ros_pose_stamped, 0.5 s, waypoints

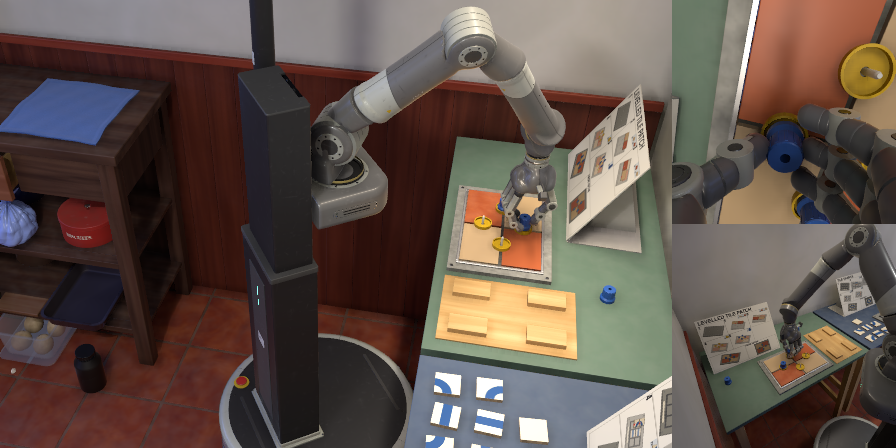R 537 -141 64, 0 0 -100, -92 40 0, 25, tips 0 -24 176, 30 19 177, 0 24 179, -30 18 177. Base. Camera -595 -1475 1390, 31 71 -63, 92 -40 1
pose: {position: {x: 0.5366, y: -0.1407, z: 0.0641}, orientation: {x: -0.548, y: 0.836, z: 0.000, w: 0.002}}
gripper: {position: 0.0250}
thumb: {thumb_x: 0.0000, thumb_y: -0.0241, thumb_z: 0.1759}
index: {index_x: 0.0303, index_y: 0.0194, index_z: 0.1768}
middle: {middle_x: 0.0000, middle_y: 0.0242, middle_z: 0.1785}
ring: {ring_x: -0.0303, ring_y: 0.0178, ring_z: 0.1767}
base: {forward: 0.0000, left: 0.0000, turn_left: 0.000}

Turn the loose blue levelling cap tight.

pose: {position: {x: 0.5359, y: -0.1399, z: 0.0632}, orientation: {x: -0.146, y: 0.989, z: 0.002, w: 0.005}}
gripper: {position: 0.0091}
thumb: {thumb_x: 0.0000, thumb_y: -0.0087, thumb_z: 0.1701}
index: {index_x: 0.0303, index_y: 0.0133, index_z: 0.1754}
middle: {middle_x: 0.0000, middle_y: 0.0104, middle_z: 0.1745}
ring: {ring_x: -0.0303, ring_y: 0.0115, ring_z: 0.1754}
